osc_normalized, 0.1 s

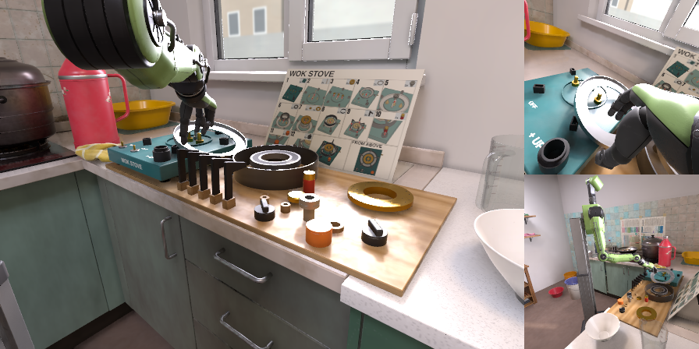R 516 -149 924, 20 24 -95, 93 -34 11, 63, tips 15 8 125, 24 85 125, 6 87 125, -10 41 66. Base. Camera -251 -325 1097, 94 0 -35, -1 -100 -2

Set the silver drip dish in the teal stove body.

[0.000, 0.000, -0.008, 0.000, 0.000, 0.000, -0.15, 0.000, 0.000, 0.000, 0.000, -0.011, 0.000, 0.000, 0.009, 0.000, 0.000, 0.000, 0.000, 0.000, 0.000, 0.000]
